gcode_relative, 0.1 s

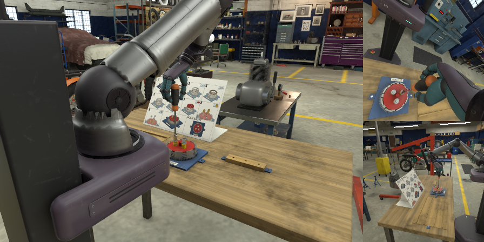R 491 187 243, 1 2 -100, -95 32 0, 37, tips 15 21 124, 24 73 125, 7 73 125, -10 40 66, -21 40 60. Base. Camera -222 -419 489, 73 59 -34, 63 -78 0

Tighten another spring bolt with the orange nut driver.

G91 G1 X0.1 Y0.4 Z0.5 A-0.1 B0.1 C3.0 S29.1
M100 (thumb) 0.0 2.0 0.0
M100 (index) 0.0 -1.5 0.0
M100 (middle) 0.0 -2.0 0.0
